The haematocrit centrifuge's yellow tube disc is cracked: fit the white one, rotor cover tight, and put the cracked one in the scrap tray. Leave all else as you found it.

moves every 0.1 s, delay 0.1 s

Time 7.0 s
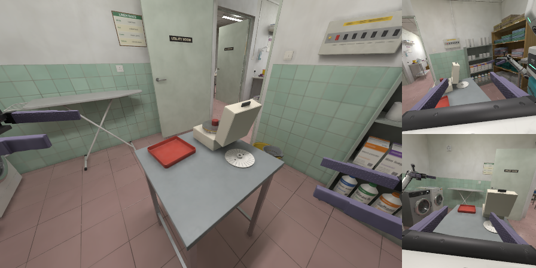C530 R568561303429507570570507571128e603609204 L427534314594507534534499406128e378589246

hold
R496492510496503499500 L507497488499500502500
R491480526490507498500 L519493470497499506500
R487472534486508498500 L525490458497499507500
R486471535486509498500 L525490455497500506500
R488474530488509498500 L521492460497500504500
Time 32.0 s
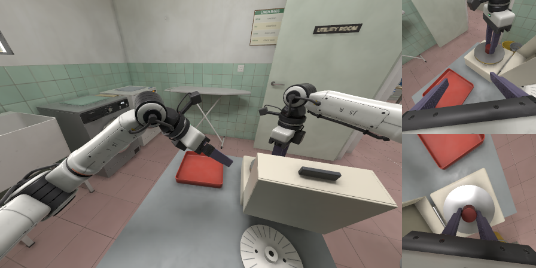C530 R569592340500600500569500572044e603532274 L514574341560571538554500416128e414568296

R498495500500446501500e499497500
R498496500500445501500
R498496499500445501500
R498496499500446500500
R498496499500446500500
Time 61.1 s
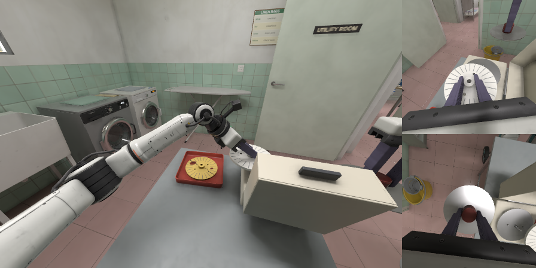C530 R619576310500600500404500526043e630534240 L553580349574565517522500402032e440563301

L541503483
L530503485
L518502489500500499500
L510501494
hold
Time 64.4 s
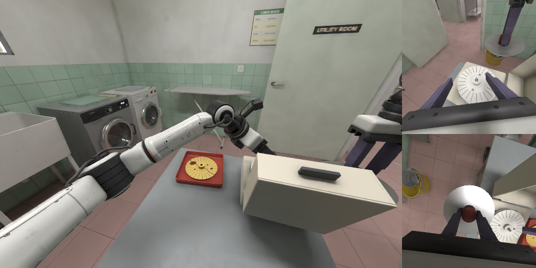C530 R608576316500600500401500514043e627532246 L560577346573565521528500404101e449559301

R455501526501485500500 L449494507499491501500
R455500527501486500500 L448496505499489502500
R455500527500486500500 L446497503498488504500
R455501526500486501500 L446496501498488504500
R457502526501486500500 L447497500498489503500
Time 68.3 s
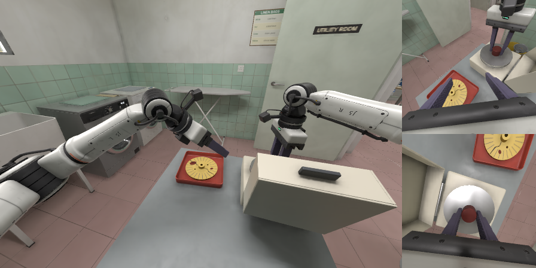C530 R569592341500600500523500597043e603533274 L514574350558571540556500417101e412558297

R499502500500554500500e500496499
R499502500500554500500
R499502500500555500500
R499502500500555500500
R499502500500554500500
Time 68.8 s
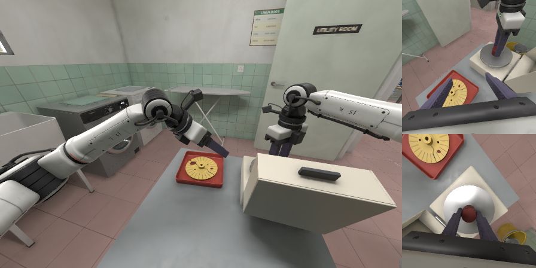C530 R569592340500600500595500530043e603531274 L514574349558571540556500417101e412558297

R499502500500554500500
R499502500500554500500e500495498
R499502500500554500500
R499502500500555500500
R499502500500555500500
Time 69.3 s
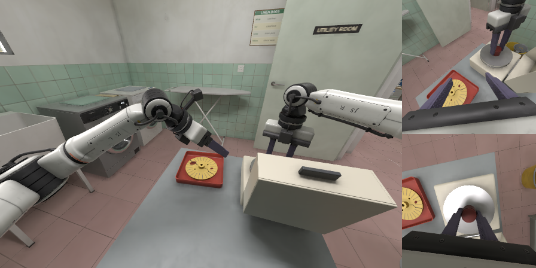C530 R569592340500600500575500434043e603529274 L514574349558571540556500417101e412558297

R499502500500554500500
R499502500500554500500
R499502500500555500500
R499502500500555500500
R499502500500554500500
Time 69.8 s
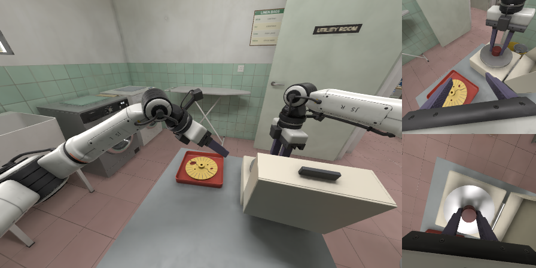C530 R569592341500600500480500402043e603528274 L514573349558571540556500417101e412558297

R499502500500550500500e499494499
R499502500500531500500
R499502500500511500500
hold
hold
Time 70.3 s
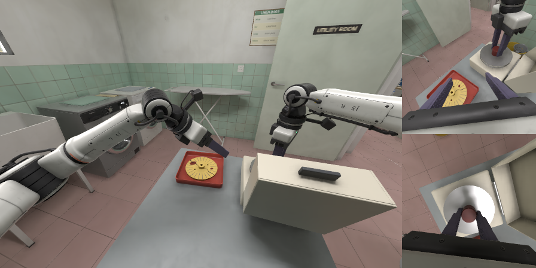C530 R569592341500600500429500429043e603526273 L514574349558571540556500417101e412558297

R499503500500500500510
hold
hold
hold
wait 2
R500499500500496500500
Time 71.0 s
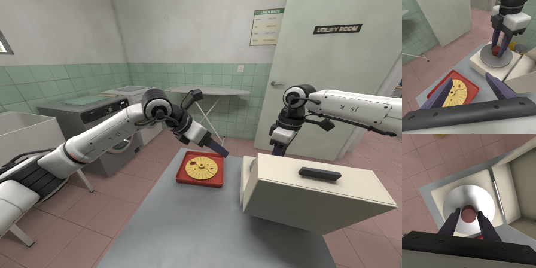C530 R568593340500600500429500429053e603526273 L514574349558571540556500417101e412558297

R500499500500477500500
R500499500500457500500
R500499500500448500500
R500499500500446500500
R500499500500446500500
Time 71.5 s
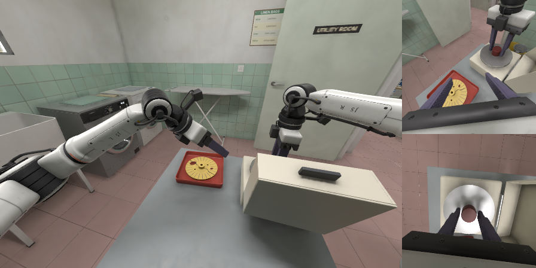C530 R568592340500600500476500403053e603528274 L514574349558571540556500417101e412558297

R500499500500446500500
R500500500500446500500
R500500500500446500500
R500500500500446500500
R500500500500446500500e501499498
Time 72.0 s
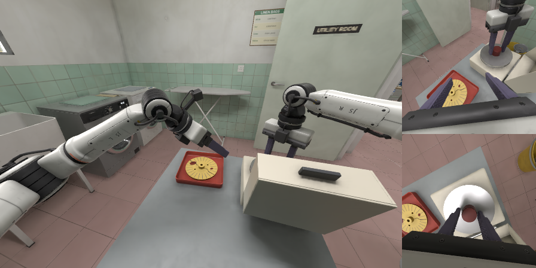C530 R568592340500600500571500430053e603530274 L514574349558571540556500417101e412558297

R500500500500446500500
R500499500500446500500
R500500500500446501500
R500501500500445501500
R500500500500445500500
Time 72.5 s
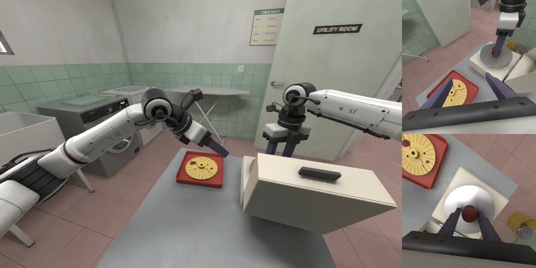C530 R569592340500600500597500525053e603531274 L514574349558571540556500417101e412558297

R500500500500446500500
R500500500500446500500
R500500500500446500500
R500500500500446500500
R500500500500446500500
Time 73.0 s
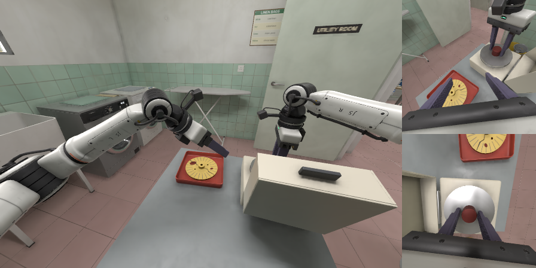C530 R569592340500600500527500596053e603533274 L514574349558571540556500417101e412558297

R500501500500446500500e500499500
R500500500500450500500
R500499500500469500500
R500500500500489500500
hold
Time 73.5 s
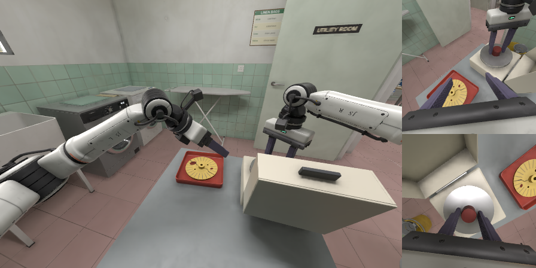C530 R569592340500600500443500582053e604533274 L514574349558571540556500417101e412558297

R500500500500500500460
R500500500500501500460
R500500500500501500460
R500500500500500500460
R500500500500504500490
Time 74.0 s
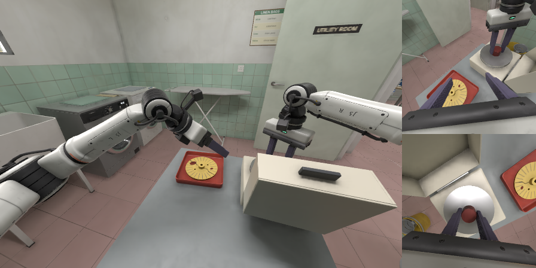C530 R569592340500600500442500581044e604533274 L514574349558571540556500417101e412558297

R500500500500523500490
R500501500500544500490
R500501500500553500500
R500501500500554500500
R500501500500554500500
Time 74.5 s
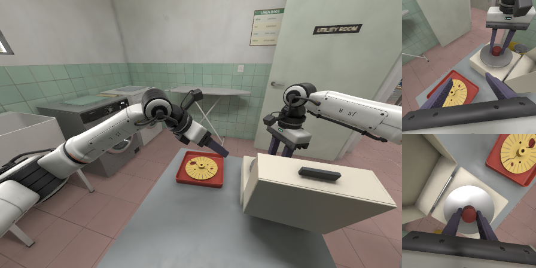C530 R569592340500600500494500600044e604533274 L514574349558571540556500417101e412558297

R500501500500554500500
R500501499500554500500e500495499
R500501499500554500500
R500501499500554500500
R499501499500554500500
